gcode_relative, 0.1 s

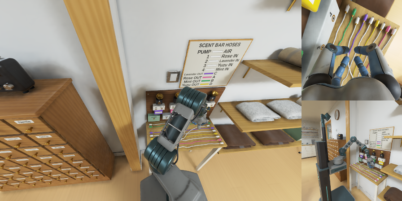R 495 -304 97, 12 -33 -93, -91 33 -24, 27, tips 0 -23 157, 23 0 158, 0 23 158, -23 0 157. Base. Camera 24 154 812, 75 -8 -66, -11 -99 0

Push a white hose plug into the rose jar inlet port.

G91 G1 X3.1 Y-16.7 Z-8.2 A0.3 B0.3 C-2.8 S26.6
